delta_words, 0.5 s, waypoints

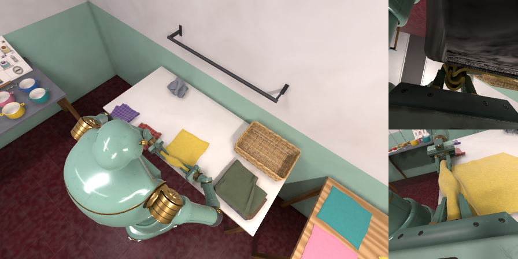R -1 1268 450, -70 39 59, 64 -1 77, 26. L -132 1270 532, 71 39 -59, 64 0 77, 31. Base. Camera 1288, 5 86 51, 100 -6 0

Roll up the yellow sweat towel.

R left 5 down 1 near 5 tipaway 0 close 12 L left 6 down 1 near 7 close 18 B500500500
